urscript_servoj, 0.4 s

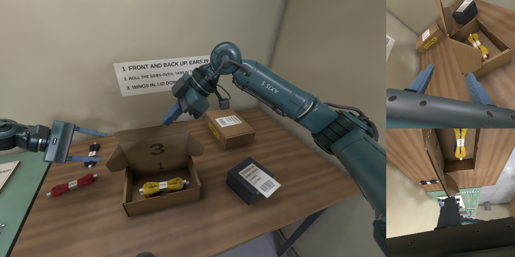R joints 75 37 -55 102 -85 77 -33, 481 -48 293, 14 65 -74, -98 1 -18, 0. L joints 70 51 -74 78 -44 61 53, 546 165 188, 10 -87 -49, -66 31 -69, 67. Torso joints 394. Base. Camera 111 -22 537, 78 -20 -60, -25 -97 0
servoj([1.3076, 0.6543, -0.9667, 1.7841, -1.4788, 1.3418, -0.5692]) # right
rq_move(255) # right
servoj([1.2295, 0.8909, -1.2978, 1.3643, -0.7739, 1.0677, 0.9271]) # left
rq_move(100) # left
set_torso([0.394])
set_base([0.000, 0.000, 0.0000])

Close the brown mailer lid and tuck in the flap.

servoj([1.1733, 0.7042, -1.0208, 1.8791, -1.5702, 1.2469, -0.5706]) # right
servoj([1.2311, 0.8904, -1.2977, 1.3634, -0.7739, 1.0689, 0.9284]) # left
set_base([0.000, 0.000, 0.0001])
